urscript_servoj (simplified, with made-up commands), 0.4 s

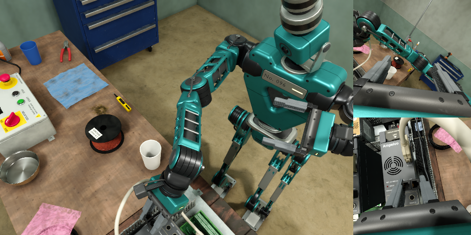R joints 95 -6 -69 32 -128 82 45, 697 -32 256, 53 -8 -85, -15 -99 -1, 36. L joints 56 41 -12 129 -81 61 25, 371 76 449, 30 -95 -7, -87 -30 38, 94. Torso joints 177. Camera 836 173 964, -48 -42 -77, -66 75 0
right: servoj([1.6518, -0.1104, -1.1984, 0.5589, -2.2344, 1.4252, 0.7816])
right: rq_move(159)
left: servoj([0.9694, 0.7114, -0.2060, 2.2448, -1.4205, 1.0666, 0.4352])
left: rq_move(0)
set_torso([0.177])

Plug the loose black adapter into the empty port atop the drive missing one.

right: servoj([1.6201, -0.0979, -1.2106, 0.5800, -2.2408, 1.4069, 0.7970])
right: rq_move(185)
left: servoj([0.9698, 0.7091, -0.2094, 2.2384, -1.4209, 1.0671, 0.4307])
